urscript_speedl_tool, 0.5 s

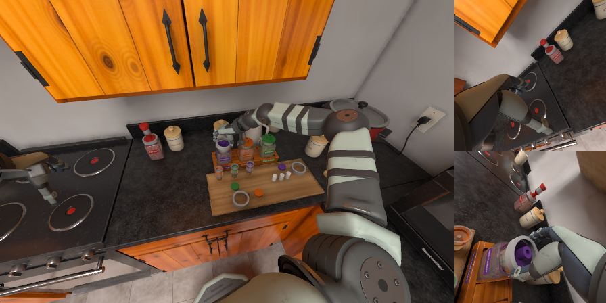R -17 511 534, -11 99 8, -91 -13 40, 65, tips 12 1 105, 20 78 105, 6 79 105, -8 36 47. L -388 318 197, 0 100 0, 43 0 -90, 81, tips 13 10 103, 18 -89 104, 3 -89 105, -11 -90 102. Base. Camera 669, 0 73 68, 100 0 0

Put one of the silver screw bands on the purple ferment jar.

speedl(in_tool([0.000, 0.003, 0.014, 0.24, 0.02, 0.00]), a=5) # right
rq_move(94) # right
set_thumb([0.005, -0.001, -0.001]) # right
set_index([0.000, 0.000, 0.000]) # right
set_middle([0.000, 0.000, 0.000]) # right
set_ring([0.000, 0.002, 0.000]) # right
speedl(in_tool([-0.001, 0.000, 0.000, 0.00, 0.00, 0.00]), a=5) # left
rq_move(0) # left
set_thumb([0.000, 0.000, 0.000]) # left
set_index([0.000, 0.000, 0.000]) # left
set_middle([0.000, 0.000, 0.000]) # left
set_ring([0.000, 0.000, 0.000]) # left
set_base([0.000, 0.000, 0.000])
